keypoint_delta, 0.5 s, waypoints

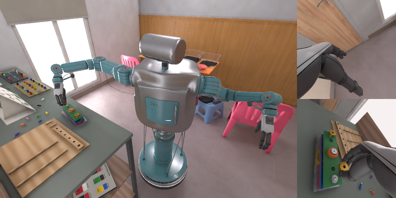R -583 569 817, 0 100 -2, 16 -2 -99, 22, tips 15 28 124, 24 65 125, 6 65 125. L 585 627 538, 0 100 0, 31 0 95, 96, tips 15 12 123, 21 -106 124, 4 -106 125. Base. Camera 676, -1 56 83, 100 1 0

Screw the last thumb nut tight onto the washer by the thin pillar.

R490507526499500485502501516t501515496i499494498m500492497 L500500500 B500500500
